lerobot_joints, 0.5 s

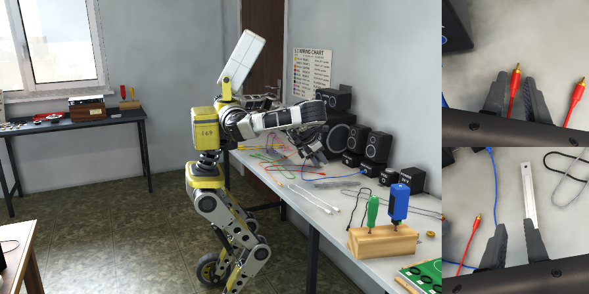R joints 114 41 -123 130 -125 66 99, 443 -146 119, 57 0 -82, 0 -100 0, 23. L joints 87 24 -112 104 -137 61 87, 499 41 17, 56 -12 -82, -21 -98 0, 23. Torso joints 329. Base. Camera -205 -1510 698, 13 94 -33, 99 -15 -4
{"right_j1.pos": 113.8, "right_j2.pos": 41.1, "right_j3.pos": -123.4, "right_j4.pos": 129.6, "right_j5.pos": -125.0, "right_j6.pos": 66.0, "right_j7.pos": 98.6, "right_grip.pos": 21, "left_j1.pos": 86.6, "left_j2.pos": 24.1, "left_j3.pos": -111.9, "left_j4.pos": 104.2, "left_j5.pos": -137.1, "left_j6.pos": 61.2, "left_j7.pos": 87.2, "left_grip.pos": 21, "t1.pos": 328.8, "forward.pos": 0.0, "left.pos": 0.0, "turn_left.pos": 0.0}

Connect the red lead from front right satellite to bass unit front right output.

{"right_j1.pos": 113.8, "right_j2.pos": 41.1, "right_j3.pos": -123.4, "right_j4.pos": 129.6, "right_j5.pos": -125.0, "right_j6.pos": 65.9, "right_j7.pos": 98.5, "right_grip.pos": 21, "left_j1.pos": 86.0, "left_j2.pos": 24.0, "left_j3.pos": -112.0, "left_j4.pos": 103.9, "left_j5.pos": -137.8, "left_j6.pos": 61.2, "left_j7.pos": 87.6, "left_grip.pos": 0, "t1.pos": 328.7, "forward.pos": 0.0, "left.pos": 0.1, "turn_left.pos": 0.0}
